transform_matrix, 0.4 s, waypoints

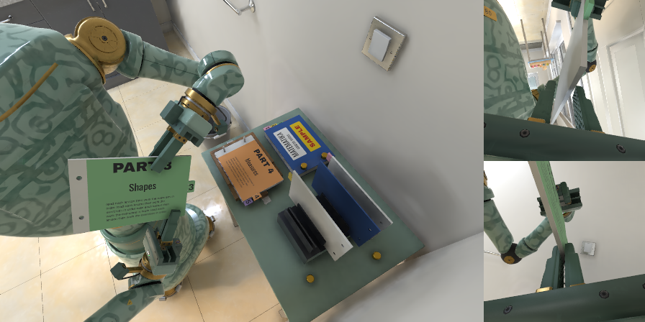R 372 27 232, 6 78 63, 84 -38 40, 4. L 337 78 352, -23 -90 -37, 84 -37 39, 26. Base. Camera 637 -45 750, -32 42 -85, 87 49 -8
right matrix: -0.547 0.835 0.056 0.372 -0.503 -0.381 0.776 0.027 0.669 0.396 0.628 0.232; gripper: 0.004
left matrix: 0.493 0.840 -0.226 0.337 0.225 -0.375 -0.899 0.078 -0.840 0.393 -0.374 0.352; gripper: 0.026
base: 0.000 0.000 0.000

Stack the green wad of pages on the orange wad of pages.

right matrix: -0.585 0.808 0.064 0.375 -0.459 -0.395 0.796 0.034 0.668 0.436 0.603 0.228; gripper: 0.000
left matrix: 0.462 0.863 -0.205 0.358 0.280 -0.361 -0.890 0.134 -0.842 0.354 -0.408 0.367
